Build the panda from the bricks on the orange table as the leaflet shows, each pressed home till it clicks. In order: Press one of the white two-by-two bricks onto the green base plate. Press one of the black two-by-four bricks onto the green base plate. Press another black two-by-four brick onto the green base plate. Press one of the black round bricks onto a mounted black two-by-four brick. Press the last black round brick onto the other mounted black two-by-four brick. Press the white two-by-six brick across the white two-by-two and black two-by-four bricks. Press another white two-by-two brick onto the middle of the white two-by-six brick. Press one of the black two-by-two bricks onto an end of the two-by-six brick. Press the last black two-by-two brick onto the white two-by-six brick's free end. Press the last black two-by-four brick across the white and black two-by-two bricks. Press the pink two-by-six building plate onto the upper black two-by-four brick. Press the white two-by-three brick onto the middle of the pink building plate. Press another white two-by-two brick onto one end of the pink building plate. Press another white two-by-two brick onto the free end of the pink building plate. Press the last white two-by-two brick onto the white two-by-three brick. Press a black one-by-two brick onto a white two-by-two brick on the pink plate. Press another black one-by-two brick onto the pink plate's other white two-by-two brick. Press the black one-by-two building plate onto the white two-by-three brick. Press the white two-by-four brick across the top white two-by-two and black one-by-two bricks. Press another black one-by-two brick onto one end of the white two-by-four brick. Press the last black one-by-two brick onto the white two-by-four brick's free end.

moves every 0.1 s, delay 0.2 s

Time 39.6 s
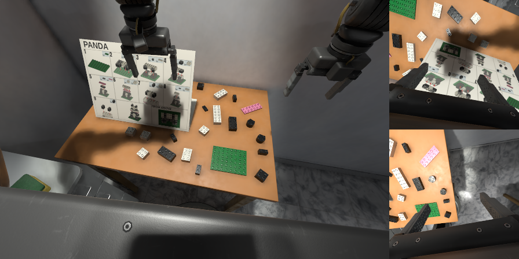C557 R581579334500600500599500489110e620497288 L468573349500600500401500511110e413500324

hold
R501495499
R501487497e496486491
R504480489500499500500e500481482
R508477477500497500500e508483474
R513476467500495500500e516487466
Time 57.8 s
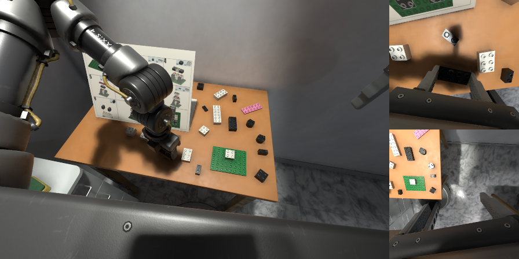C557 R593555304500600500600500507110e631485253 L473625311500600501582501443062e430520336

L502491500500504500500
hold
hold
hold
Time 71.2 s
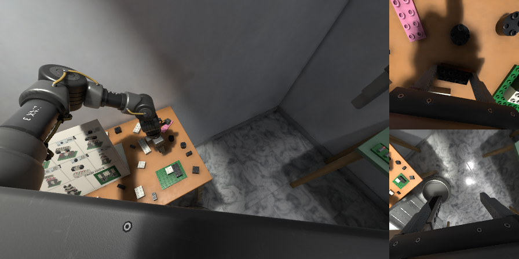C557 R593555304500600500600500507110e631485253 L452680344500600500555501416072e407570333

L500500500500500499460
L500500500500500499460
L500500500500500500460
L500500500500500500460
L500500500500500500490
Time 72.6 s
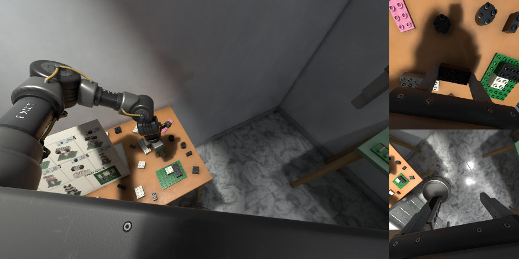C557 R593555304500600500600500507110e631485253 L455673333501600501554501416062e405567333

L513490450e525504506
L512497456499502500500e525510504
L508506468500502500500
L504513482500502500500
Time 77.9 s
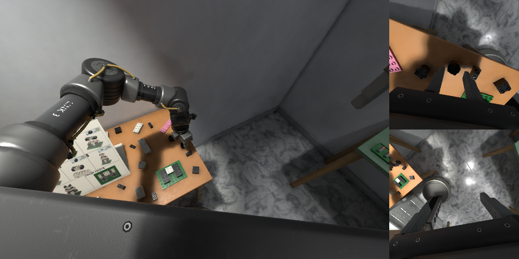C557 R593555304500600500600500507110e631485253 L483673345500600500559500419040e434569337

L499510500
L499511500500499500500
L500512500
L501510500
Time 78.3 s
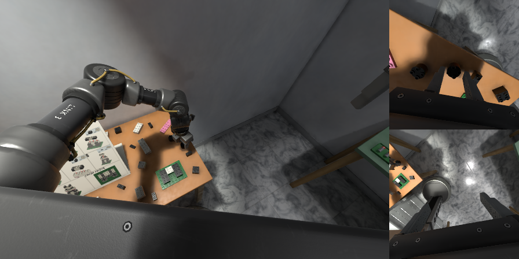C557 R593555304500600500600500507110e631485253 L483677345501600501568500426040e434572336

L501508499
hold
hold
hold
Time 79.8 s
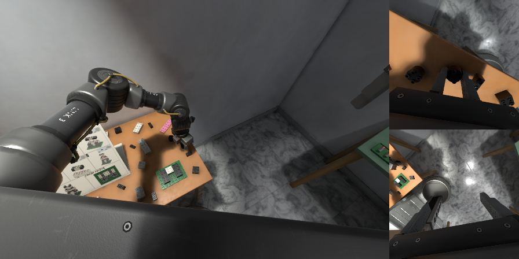C557 R593555304500600500600500507110e631485253 L484678345500600500568500426031e434573336

L495480458500490500500e488491502
L494490449499490500500
L493497445499490500500
L494500447499490500500
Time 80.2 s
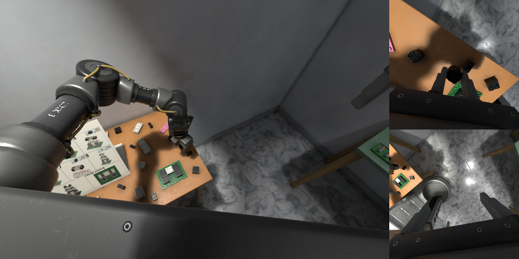C557 R593555304500600500600500507110e631485253 L483669336500600501573500432031e430569337

L495502453499491500500
L496503462499492500500
L497506473500495501500
L498509484500497501500
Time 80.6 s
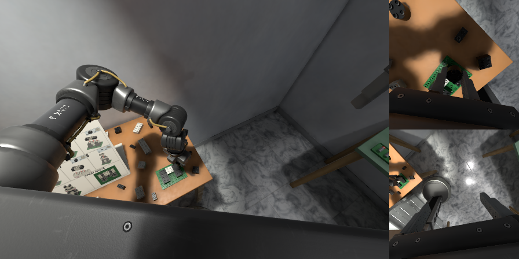C557 R593555304500600500600500507110e631485253 L480669316501600500582500443031e429573336

L499509493
L500506498
hold
hold
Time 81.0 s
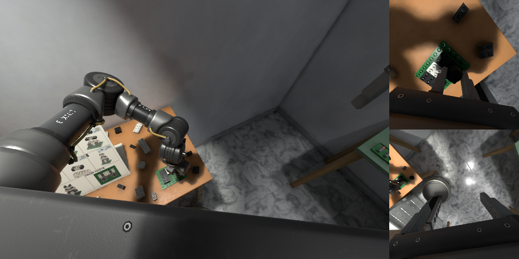C557 R593555304500600500600500507110e631485253 L479672308500600500585500447031e431578335

hold
L500502500500499500500
L500503500
L498503501
hold
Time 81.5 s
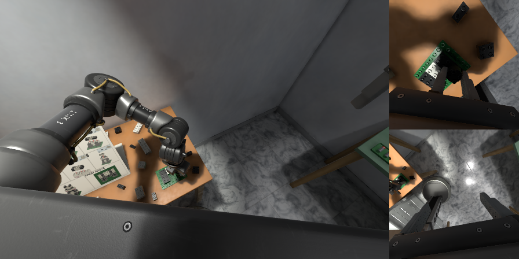C557 R593555304500600500600500507110e631485253 L479672308500600500585500447031e431578334

L500500500
L502499499
L501500499
L498501499
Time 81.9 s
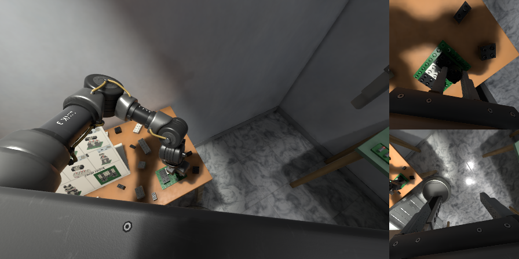C557 R593555304500600500600500507110e631485253 L479673308500600500585500448031e431579334

L498505500
L499509500
L500509501
L500507501
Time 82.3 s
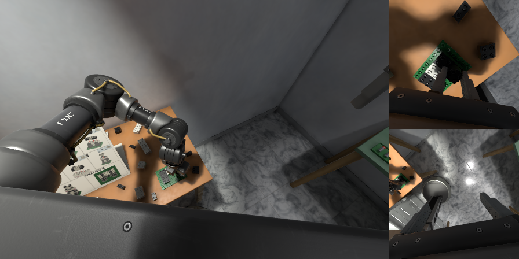C557 R593555304500600500600500507110e631485253 L479673308500600500585500448031e430579334

hold
hold
L500503501
L500500500500500500510
hold
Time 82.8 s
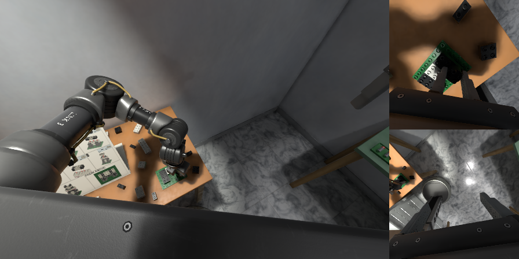C557 R593555304500600500600500507110e631485254 L479674308500600500585500448031e430580334

hold
hold
L500498500
L500489500
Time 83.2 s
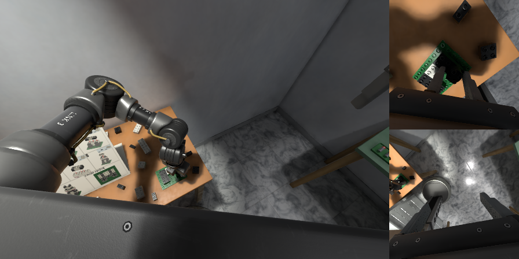C557 R593555304500600500600500507110e631485253 L479674308500600500585500448041e430580334

L500481503
L496480515500499500500
L492486530500497500500e483480505
L487493544500495500500e476482503
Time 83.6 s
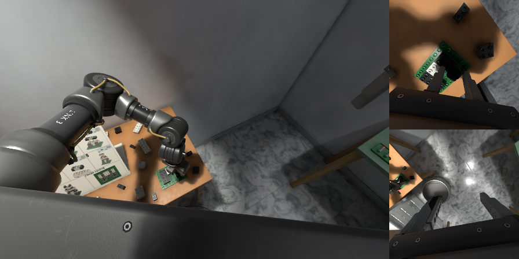C557 R593555304500600500600500507110e631485253 L479670308500600500585500448041e430577335

L486497553500493500500e476484502
L484499557500492500500e478488500
L485500558500492500500e483489500
L485501555500493500500
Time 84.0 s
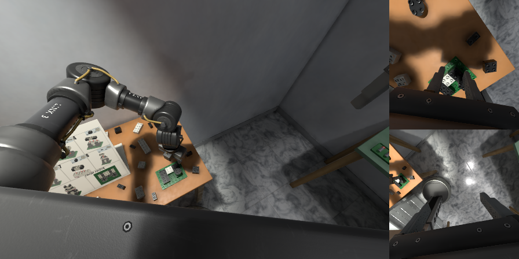C557 R593555304500600500600500507110e631485253 L475667323500600500588500453041e423570336

L486503551500493500500
L488505545501494500500
L490509536501495499500
L494513523501496500500
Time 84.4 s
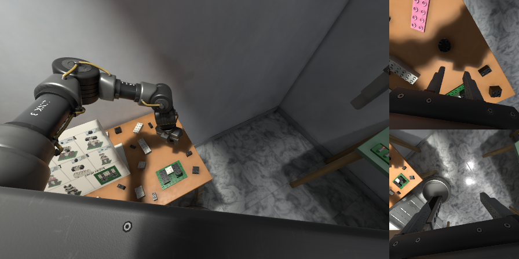C557 R593555304500600500600500507110e631485253 L469667345500600499593500462041e418567336

L496514513500497500500
L499509505
L499504501
hold
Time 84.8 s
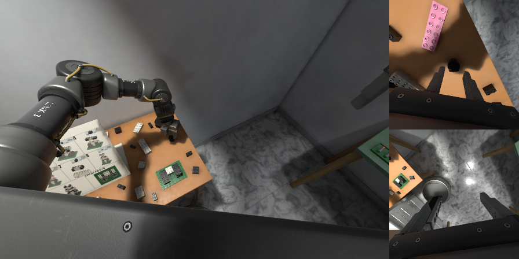C557 R593555304500600500600500507110e631485253 L467672356500600500595500468041e419569336

hold
hold
L501508500501500500500
L501515501
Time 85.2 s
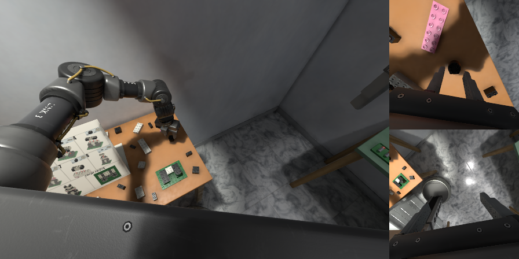C557 R593555304500600500600500507110e631485253 L466673356500600500595500468041e419570336

L501518500
L500515501
L500511500
L500507500
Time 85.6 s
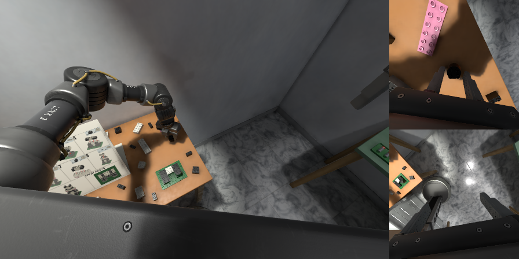C557 R593555304500600500600500507110e631485253 L466678356500600500595500468041e421573335

hold
hold
hold
L500500500500500500460
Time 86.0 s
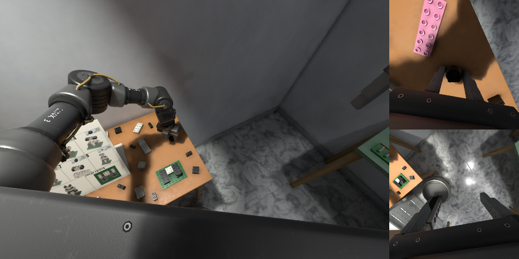C557 R593555304500600500600500507110e631485253 L467681356500600500595500468041e422575335

hold
hold
hold
L500498499
L500492496
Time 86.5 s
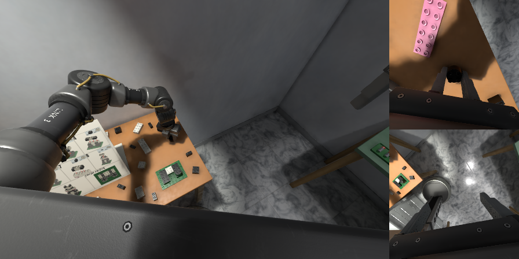C557 R593555304500600500600500507110e631485253 L467681356500600500595500468030e422575335

L499485490500501500500
L499484475500510500500
L499485459500519500500
L498487447500527500500e487488501
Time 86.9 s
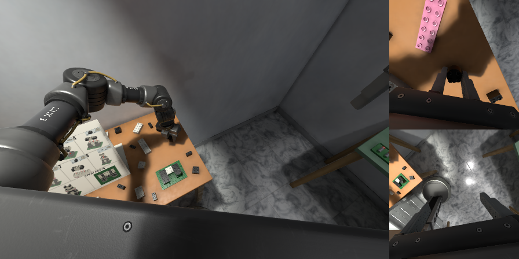C557 R593555304500600500600500507110e631485253 L466677354500600501594500467030e420574335

L499486443499530500500
L498486441499532500500
L498487441499532500500
L499488442499531500500
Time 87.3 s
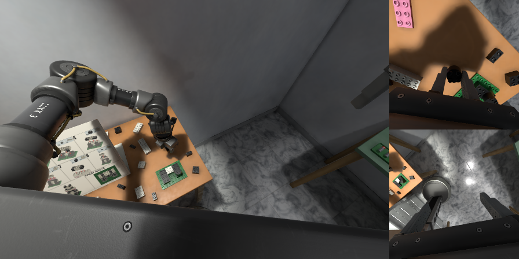C557 R593555304500600500600500507110e631485253 L466671333500600501576500435030e415569335

L499489445499530500500
L499491451500526500500
L499494459500522501500
L500499470499516501500
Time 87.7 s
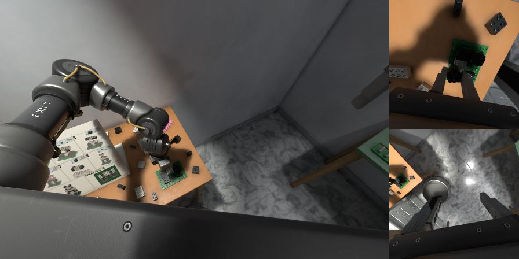C557 R593555304500600500600500507110e631485253 L465667311501600500543500410030e416568336

L500504481499510500500
L499505491500505500500
hold
L500500500500500500500
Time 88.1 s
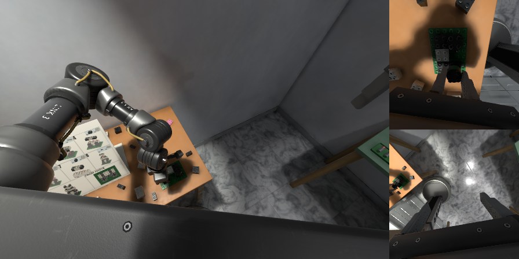C557 R593555304500600500600500507110e631485253 L465666300501600500524500403030e421571336

hold
hold
L500508500e500503499
L499515501
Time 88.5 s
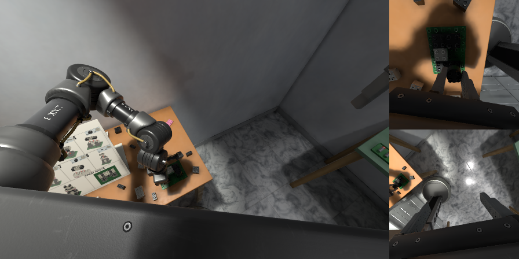C557 R593555304500600500600500507110e631485253 L465667300501600500523500403030e422572336

L499516500
L499512500
L500507500
L500504500
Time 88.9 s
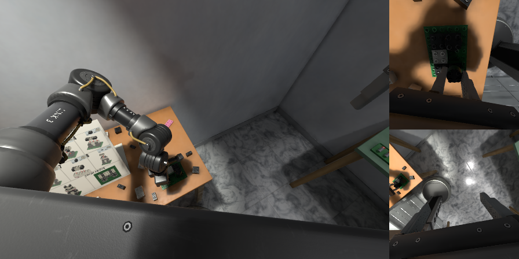C557 R593555304500600500600500507110e631485253 L465672300500600500523500403030e421575335

L501502498
L502500498
L500500499
L498499500
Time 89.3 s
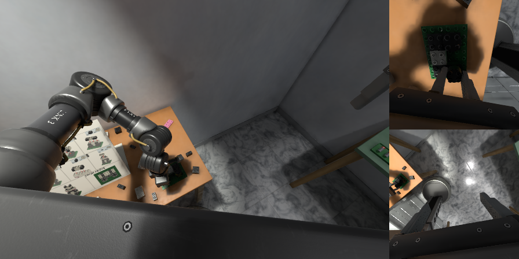C557 R593555304500600500600500507110e631485253 L465674300501600500524500403030e421577334

L499500501
L502501501
L501505500
L500509499
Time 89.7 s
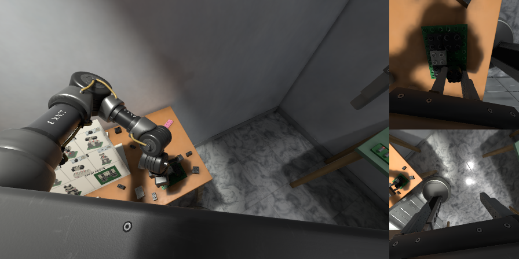C557 R593555304500600500600500507110e631485253 L465674300501600500523500403030e421577334

L499509499
hold
hold
hold
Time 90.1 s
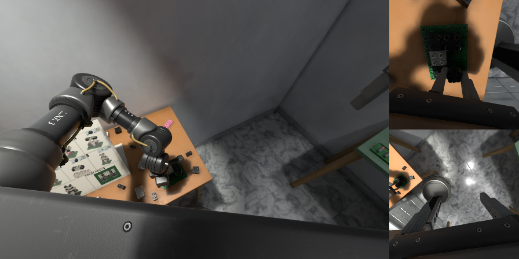C557 R593555304500600500600500507110e631485254 L465675300501600500523500403030e421578334

L499503499
L499500499500500500510
hold
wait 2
L500497500
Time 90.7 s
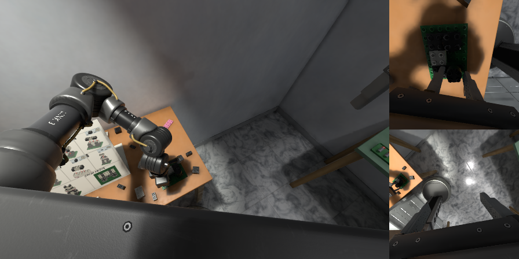C557 R593555304500600500600500507110e631485253 L465675300501600500523500403040e421578334

L500489500
L499480501
L496475506500499500500
L491475513500495500500
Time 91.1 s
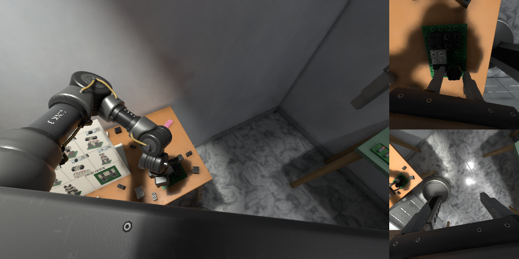C557 R593555304500600500600500507110e631485253 L465671300501600500523500403040e421575335

L485483519499484500500
L482493524499474500500
L480499526500468500500
L479500527500466500500e469489494
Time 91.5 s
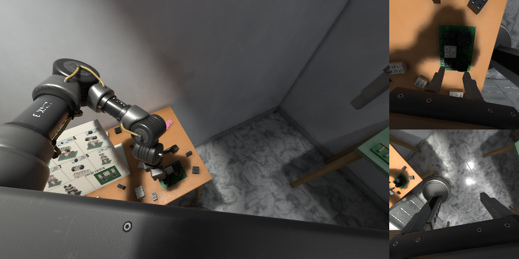C557 R593555304500600500600500507110e631485254 L460664307501600500541500409040e413567335

L480500526500466500500e471491493
L480500527500466500500e473492492
L481500526500466500500
L480500527500466500500
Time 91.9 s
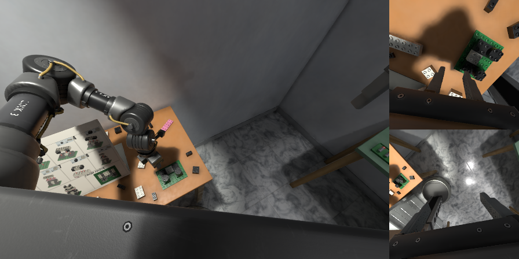C557 R593555304500600500600500507110e631485253 L453663316501600500574500433040e404564333

L479500527500466501500
L479500527500467501500
L480501526500467500500
L480502526500466500500
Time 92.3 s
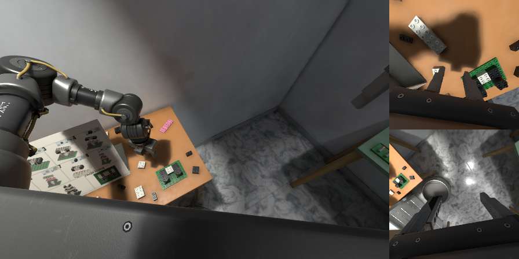C557 R593555304500600500600500507110e631485253 L444663328500600500598500479040e393562329

L481504526500466500500
L481507526500466500500
L482512524500467500500e493505495
L484516520501469500500
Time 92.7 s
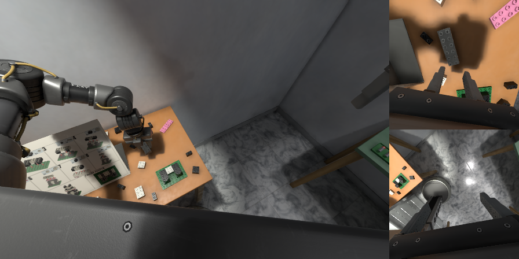C557 R593555304500600500600500507110e631485253 L437664337500600499598500520040e388562327

L489518514501474501500
L494517507500482501500
L499511503500491500500
hold
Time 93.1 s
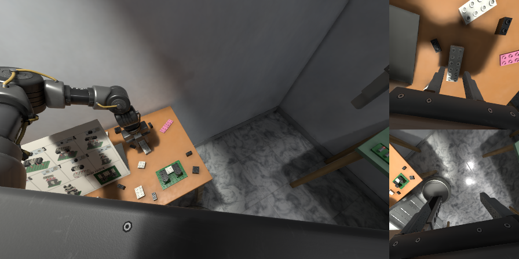C557 R593555304500600500600500507110e631485253 L432671344500600500583500556040e386565325

hold
hold
L499507500501500500500
L499514500
L499518499
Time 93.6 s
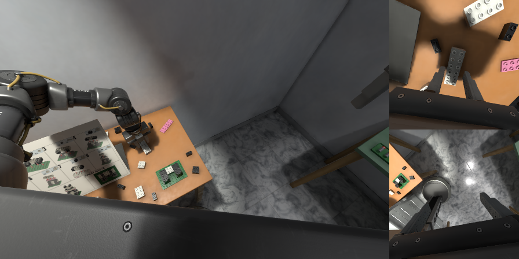C557 R593555304500600500600500507110e631485253 L432673345500600500580500560040e386568325

L500515500
L500511500
L500507500
hold
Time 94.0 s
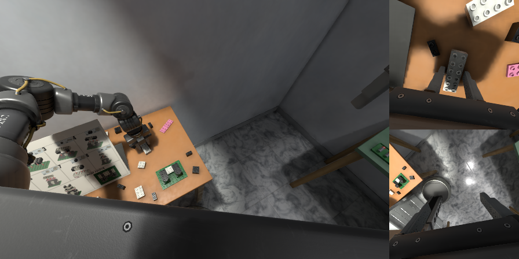C557 R593555304500600500600500507110e631485253 L432679345500600500580500560040e387571324

L500501500
hold
hold
L500499500500500500460
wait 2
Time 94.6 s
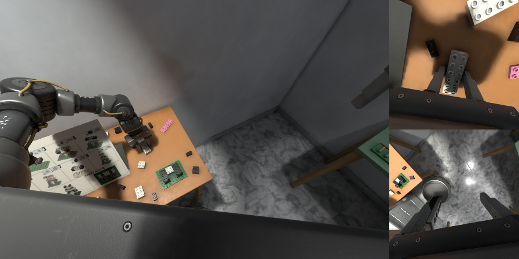C557 R593555304500600500600500507110e631485253 L432680345500600500580500560040e388573324

hold
hold
hold
L501496498
L504489496
